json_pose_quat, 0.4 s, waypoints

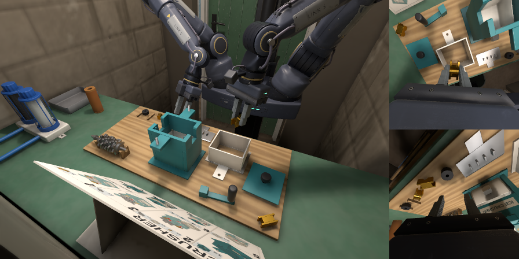R 397 -196 91, 48 -16 -87, 51 85 12, 48. L 453 51 177, 13 -7 -99, -45 -89 0, 21. Camera 917 147 513, -68 -37 -63, -46 89 -2
{"right": {"position": [0.397, -0.196, 0.091], "rotation": [0.259, 0.273, 0.926, -0.009], "gripper": 0.048}, "left": {"position": [0.453, 0.051, 0.177], "rotation": [0.018, 0.970, -0.231, 0.073], "gripper": 0.021}}

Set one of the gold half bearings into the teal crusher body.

{"right": {"position": [0.373, -0.265, 0.084], "rotation": [0.169, 0.492, 0.851, -0.066]}, "left": {"position": [0.518, -0.030, 0.204], "rotation": [0.005, 0.994, -0.072, 0.080], "gripper": 0.000}}
